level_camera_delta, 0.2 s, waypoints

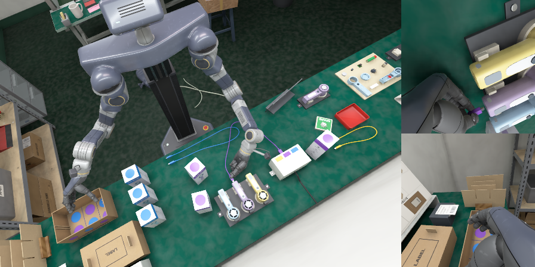R -597 864 113, 26 71 -66, -93 0 -36, 93, tips 15 -7 124, 21 101 125, 3 100 125, -13 101 122, -27 98 106. L 34 1071 265, -66 12 -74, -14 -99 -4, 0, tips 17 -35 125, 16 -52 126, 5 -41 112, -10 -41 57, -22 -41 51. Base. Camera 1111, -11 90 43, 99 12 0

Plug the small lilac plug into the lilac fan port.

R500500500500500500501t500500500i500500500m500500500l500503499 L502500497501500499500t502481493i504518492m500500500r500500500l500500500
